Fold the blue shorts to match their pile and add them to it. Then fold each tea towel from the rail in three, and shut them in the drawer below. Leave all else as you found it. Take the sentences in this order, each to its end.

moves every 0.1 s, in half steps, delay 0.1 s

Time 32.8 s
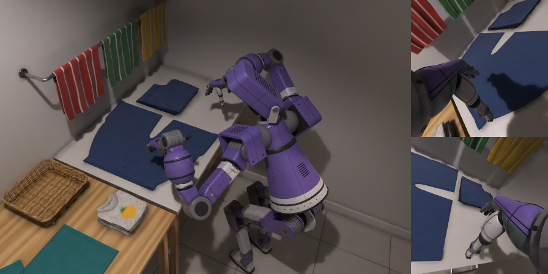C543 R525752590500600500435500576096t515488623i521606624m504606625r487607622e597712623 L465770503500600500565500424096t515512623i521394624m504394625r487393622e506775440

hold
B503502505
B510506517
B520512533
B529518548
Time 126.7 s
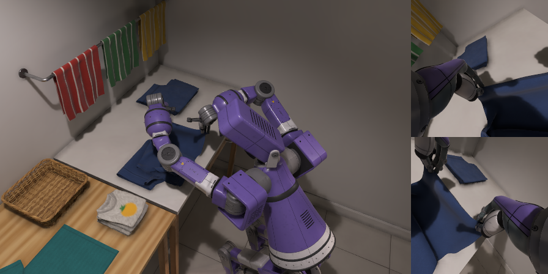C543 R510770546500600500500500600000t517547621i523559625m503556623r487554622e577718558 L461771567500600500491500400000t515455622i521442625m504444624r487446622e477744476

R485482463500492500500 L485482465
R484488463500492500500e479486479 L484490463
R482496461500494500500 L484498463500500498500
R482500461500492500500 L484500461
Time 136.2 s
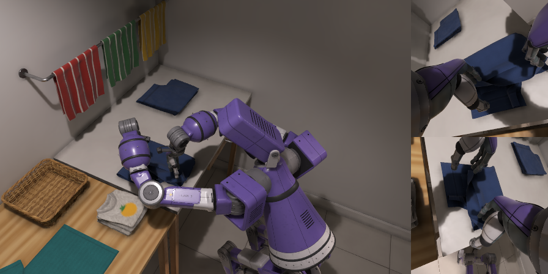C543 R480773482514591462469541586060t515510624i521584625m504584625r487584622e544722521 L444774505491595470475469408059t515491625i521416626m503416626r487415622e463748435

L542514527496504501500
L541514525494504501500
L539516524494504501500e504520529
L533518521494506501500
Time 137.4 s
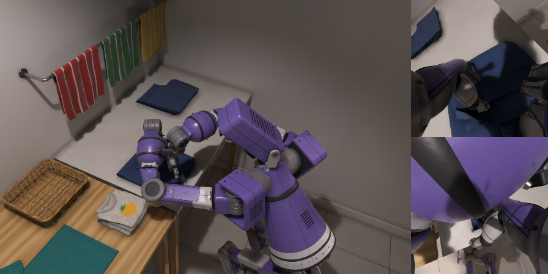C543 R480773482514591462469541586060t515510624i521584625m504584625r487584622e544722521 L462789515488593465469463413059t515491625i521416626m503416626r487415622e465758443

hold
hold
L499500496
L495500491
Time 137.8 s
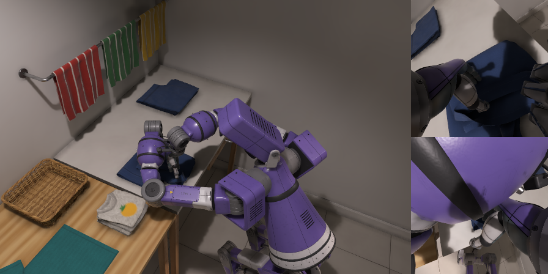C543 R480773482514591462469541586060t515510624i521584625m504584625r487584622e544722521 L462790515488593465469463412059t515491625i521416626m503416626r487415622e465758442

L492500485500502500500
L491500480
L488500476
L486500474
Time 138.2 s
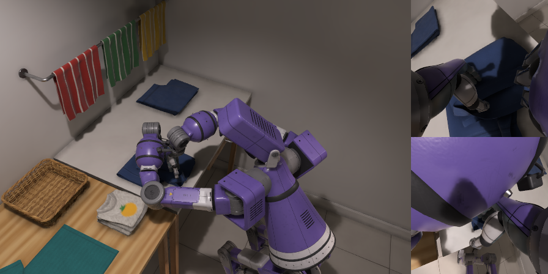C543 R480773482514591462469541586060t515510624i521584625m504584625r487584622e544722521 L460790511487593465468463413059t515491625i521416626m503416626r487415622e464758438

L487500470
L487500468
L485500469
L485500469
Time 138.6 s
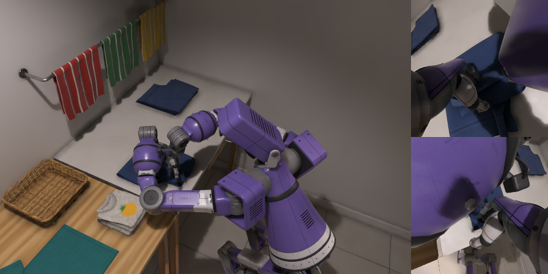C543 R480773482514591462469541586060t515510624i521584625m504584625r487584622e544722521 L457790505487593465468463413059t515491625i521416626m503416626r487415622e464758434

L485498469
L485498467500502500500
L483500465
L482502463
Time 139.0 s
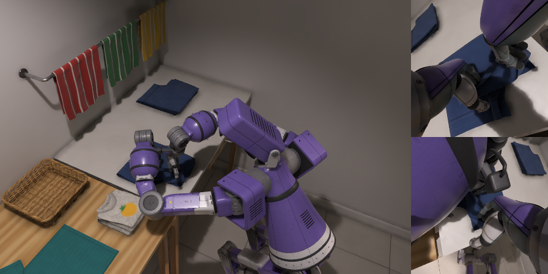C543 R480773482514591462469541586060t515510624i521584625m504584625r487584622e544722521 L454790499487593465468463413059t515491625i521416626m503416626r487415622e464758428

L480500460
L480498462
L481498465m501499500
L485500469
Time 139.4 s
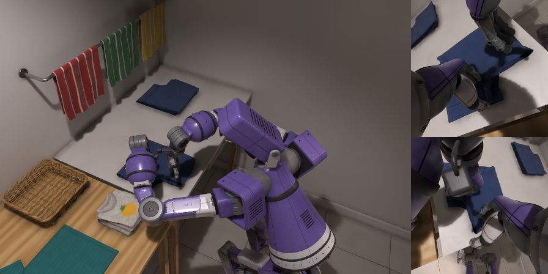C543 R480773482514591462469541586060t515510624i521584625m504584625r487584622e544722521 L449790490487593466467463413060t515491625i521416626m504416626r487415622e465757419

L489500480
L492498489e502492486
L494492497504500499500
L494484501507500497500
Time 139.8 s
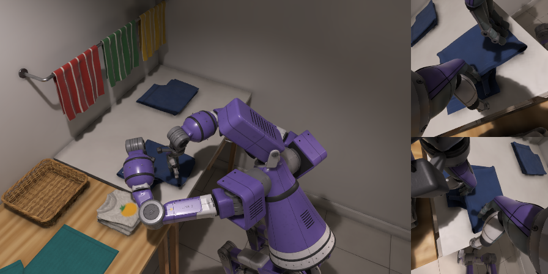C543 R480773482514591462469541586060t515510624i521584625m504584625r487584622e544722521 L447789487487593467467464413060t515491625i521416626m504415626r487415622e465756417

L491476503507500497500
L489472506507500497500
L487466508509500497500
L487464508
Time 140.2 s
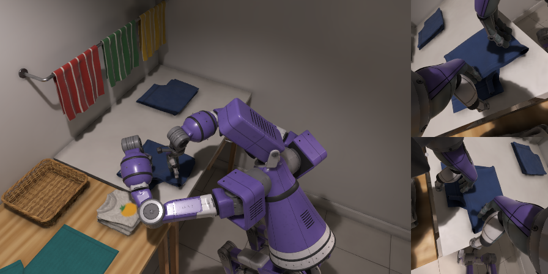C543 R480773482514591462469541586060t515510624i521584625m504584625r487584622e544722521 L445783488490595472466470411060t515491625i521416626m504415626r487415622e465755418

L487464508506500499500
L491470509506500499500
L493476507504500499500
L493482505502500498500
